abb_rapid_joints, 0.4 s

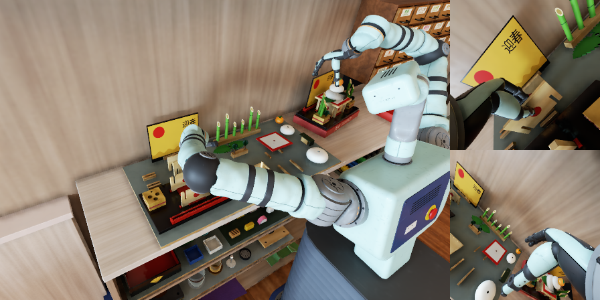R joints 149 66 -81 108 -113 113 -142, 431 -88 1209, 0 0 -100, 100 0 0, 81, tips 13 -10 103, 18 89 104, 3 90 105. L joints 108 86 -108 98 -116 43 -144, 611 367 888, 3 -1 -100, -100 -1 -2, 2, tips 13 -33 105, 20 -48 105, 6 -47 106. Torso joints 161. Base. Camera -137 696 1584, 65 -44 -62, -53 -85 5
T_ROB_R: MoveAbsJ [148.8,65.6,-80.7,108.0,-113.0,113.4,-142.3], vmax, fine, tool0;
T_ROB_R: g_MoveTo 80.6;
T_ROB_R: Set_thumb [12.6,-10.4,103.3];
T_ROB_R: Set_index [17.8,89.0,104.3];
T_ROB_R: Set_middle [3.4,89.6,105.3];
T_ROB_L: MoveAbsJ [107.8,86.0,-107.7,98.0,-115.5,42.8,-143.5], vmax, fine, tool0;
T_ROB_L: g_MoveTo 1.7;
T_ROB_L: Set_thumb [13.3,-33.3,105.0];
T_ROB_L: Set_index [19.6,-48.2,105.5];
T_ROB_L: Set_middle [6.0,-47.2,105.7];
Set_torso [161.4];
Set_base [0.0,0.0,0.0];

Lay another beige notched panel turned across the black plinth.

T_ROB_R: MoveAbsJ [148.8,65.6,-80.7,108.1,-113.0,113.3,-142.2], vmax, fine, tool0;
T_ROB_L: MoveAbsJ [119.8,87.1,-110.3,103.1,-125.6,63.5,-129.6], vmax, fine, tool0;
T_ROB_L: g_MoveTo 0.0;
T_ROB_L: Set_thumb [13.9,-43.2,101.9];
T_ROB_L: Set_index [18.8,-43.8,104.1];
T_ROB_L: Set_middle [5.4,-42.0,103.5];
Set_base [0.1,0.0,0.0];
